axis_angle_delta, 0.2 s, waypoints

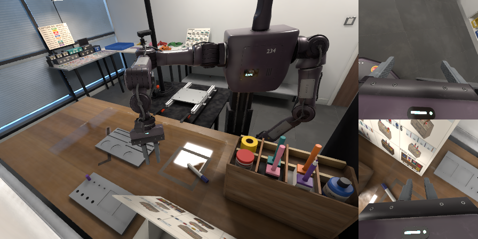R 537 -445 1121, 40 10 -91, 24 -97 0, 27. L 18 271 615, -20 66 -72, 71 60 36, 110. Base. Camera 906 -270 1576, -79 -13 -60, -9 99 -10

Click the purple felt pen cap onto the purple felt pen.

right position: -0.9 -5.0 -2.1; rotation: -0.13 -0.06 -0.99 7.1
left position: 0.0 0.0 0.0
base: 0.0 0.0 0.0
